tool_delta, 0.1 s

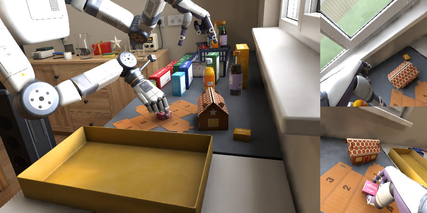R -21 345 784, 26 95 17, 56 0 -83, 22, tips 14 20 124, 15 70 126, 6 45 63, -10 43 55, -22 42 50. L 118 106 818, 0 100 0, -97 0 23, 72, tips 15 12 123, 15 -105 124, 6 -44 74, -10 -40 67, -21 -39 59. Base. Camera 369, -3 38 93, 100 9 0

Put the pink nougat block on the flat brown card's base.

R507503479500500500517t500485500i500517500m500499504r500499503l500499503 L500500500500500500499t500500500i500500501m500500500r500500500l500500500 B500500500
